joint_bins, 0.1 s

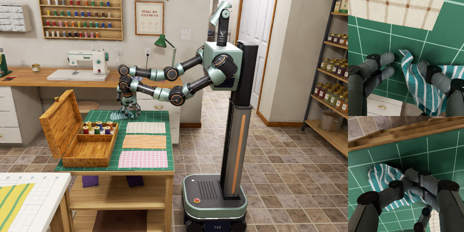R joints 58 -16 43 -1 -100 -159, 658 -49 914, 0 14 -99, -99 14 2, 0, tips 0 1 143, 12 7 145, -12 13 145. L joints 47 -16 59 3 -111 -160, 596 51 888, -13 -21 -97, 98 11 -15, 34, tips 0 26 145, 12 -25 146, -12 -25 147. Torso joints 699. Base. Camera 453 1667 1582, -7 -92 -40, -100 6 3

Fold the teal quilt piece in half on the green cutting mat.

128 128 128 128 128 128 0 128 128 128 128 128 128 128 128 128 127 128 130 128 127 128 70 128 128 128 128 128 128 128 128 128 128 128 128 128
